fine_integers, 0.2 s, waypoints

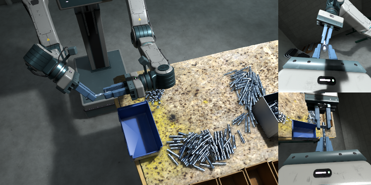R 787 -61 1278, 52 62 -59, 77 -4 64, 8. L 788 -7 1280, 0 -100 -7, -88 3 -47, 24. Camera 1210 -16 1999, -48 14 -87, 27 96 0
78690,-6095,127811,17524,21592,14145,808,78841,-739,128005,9770,-16263,15180,2432

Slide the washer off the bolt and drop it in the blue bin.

78673,-6088,127821,17521,21596,14151,0,78825,411,128104,9766,-16262,15185,41
